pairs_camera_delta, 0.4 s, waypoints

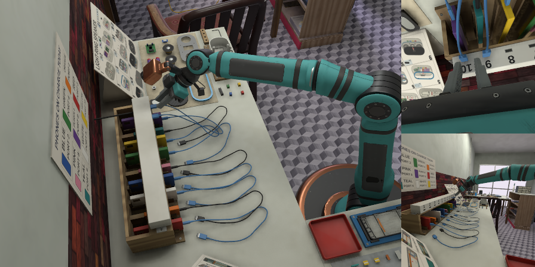R -148 -115 1271, -68 55 48, 22 78 -58, 24. Camera 1964, -3 -59 -81

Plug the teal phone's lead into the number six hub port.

position x=+80 y=+52 z=-41 rotation rx=-0.1 ry=-3.6 rz=-4.1 grip=-24
